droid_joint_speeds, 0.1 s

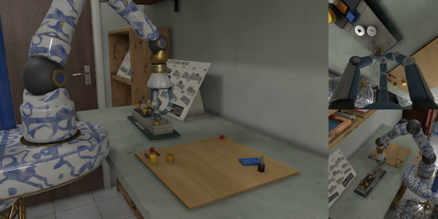R joints -42 24 -33 116 18 44 75, 450 99 103, 1 -1 -100, 23 -97 1, 16, tips 0 -15 146, 14 8 146, -14 9 146. Torso joints 588. Base. Camera 39 -784 351, 42 87 -24, 90 -44 -1

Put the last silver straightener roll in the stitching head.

[-0.19, 0.05, 0.05, -0.10, -0.01, 0.01, 0.21, 0.99, 0.000, 0.000, 0.000, 0.000, 0.000, 0.000, 0.000, 0.000, 0.000, 0.000, 0.000, 0.000, 0.00]
